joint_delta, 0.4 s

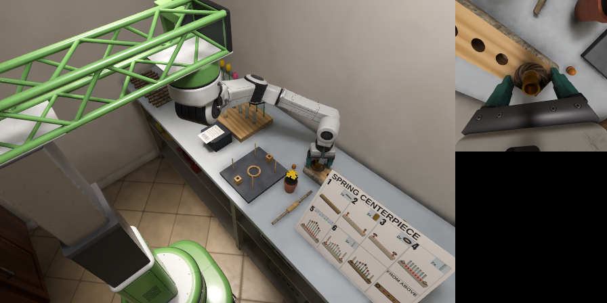R joints -28 63 103 81 -64 -75 -105, 766 -169 63, 0 0 -100, -71 70 0, 78. Torso joints 603. Base. Camera 50 -551 1057, 35 55 -76, 79 -61 -8

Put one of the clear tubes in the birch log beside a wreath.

R495513489524492480491500 B500500500
